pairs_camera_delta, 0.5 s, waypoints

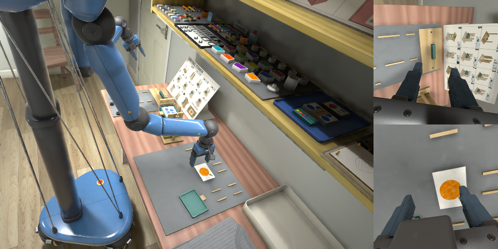R 64 184 1159, -17 75 64, 88 -18 44, 78. L -289 -423 1429, 33 54 77, 92 -39 -11, 46. Base. Camera 954, 17 -75 -64

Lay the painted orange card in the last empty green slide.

R: position x=+46 y=+44 z=+0 rotation rx=-0.4 ry=-0.3 rz=-0.5 | L: position x=+0 y=+0 z=+0 | base forward=+0 left=+0 turn_left=+0.0
